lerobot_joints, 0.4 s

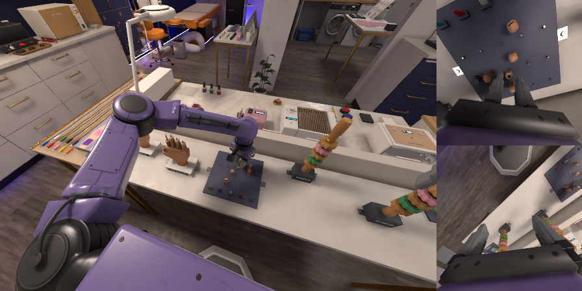R joints 168 69 57 117 66 155 -167, 319 -300 395, 0 0 -100, 50 87 0, 94. L joints 103 23 65 91 -54 -83 59, 511 63 51, 0 0 -100, 46 89 0, 27. Torso joints 686. Base. Camera 122 26 618, 61 22 -76, 34 -94 0
{"right_j1.pos": 168.3, "right_j2.pos": 69.2, "right_j3.pos": 56.8, "right_j4.pos": 116.7, "right_j5.pos": 66.1, "right_j6.pos": 154.8, "right_j7.pos": -166.6, "right_grip.pos": 100, "left_j1.pos": 102.5, "left_j2.pos": 22.7, "left_j3.pos": 64.7, "left_j4.pos": 90.8, "left_j5.pos": -54.1, "left_j6.pos": -82.6, "left_j7.pos": 59.4, "left_grip.pos": 28, "t1.pos": 686.2, "forward.pos": 0.0, "left.pos": 0.0, "turn_left.pos": 0.0}

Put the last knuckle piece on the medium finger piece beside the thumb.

{"right_j1.pos": 168.3, "right_j2.pos": 69.2, "right_j3.pos": 56.9, "right_j4.pos": 116.7, "right_j5.pos": 66.1, "right_j6.pos": 154.8, "right_j7.pos": -166.5, "right_grip.pos": 100, "left_j1.pos": 99.8, "left_j2.pos": 22.2, "left_j3.pos": 64.1, "left_j4.pos": 89.8, "left_j5.pos": -57.0, "left_j6.pos": -80.4, "left_j7.pos": 58.9, "left_grip.pos": 28, "t1.pos": 686.5, "forward.pos": 0.0, "left.pos": 0.0, "turn_left.pos": 0.0}
